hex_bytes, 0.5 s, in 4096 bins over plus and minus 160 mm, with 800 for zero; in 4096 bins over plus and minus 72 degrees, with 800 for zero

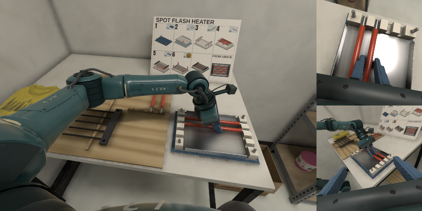R 395 274 179, -70 31 65, 68 0 73, 110. L 217 439 359, 52 85 -8, -15 0 -99, 22. Base. Camera 470, 0 68 73, 100 0 0

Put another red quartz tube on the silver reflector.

8008008008008008000008AC7F069880E8007E8C5E800800800
